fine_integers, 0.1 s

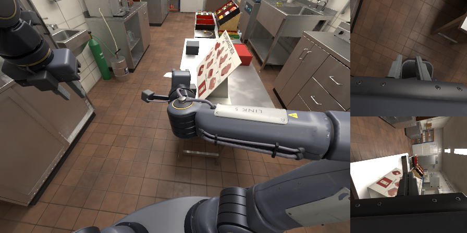R 450 -121 283, 97 -16 -19, 18 -10 98, 0. L 401 179 309, 31 0 -95, 0 -100 0, 28. Base. Camera 49 -17 548, 65 -16 -74, -23 -97 0
44984,-12069,28274,14866,11723,10439,12,40074,17854,30930,31014,-13,4929,2778,0,0,0

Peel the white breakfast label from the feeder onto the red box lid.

44818,-12207,28319,14864,11718,10455,0,39905,17717,31012,31027,-11,4935,2778,-2839,-5559,690
